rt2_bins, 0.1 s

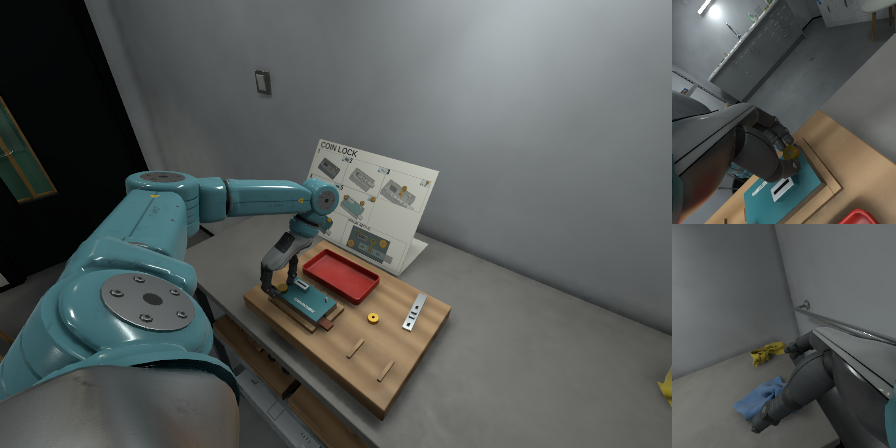R 425 -269 226, 36 77 -53, 92 -38 6, 96, tips 15 -12 123, 21 106 124, 4 106 125. L 301 531 86, 0 0 -100, 99 17 0, 23, tips 15 -28 124, 24 -66 125, 7 -66 125. Base. Head 55 34. Camera 124 72 570, 48 68 -55, 82 -58 0

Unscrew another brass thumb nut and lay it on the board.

0 128 128 128 128 128 128 0 128 128 128 128 128 128 128 128 128 128 128 128 128 128 129 225 128 123 126 128 131 127 128 131 127 128 128 128 128 128
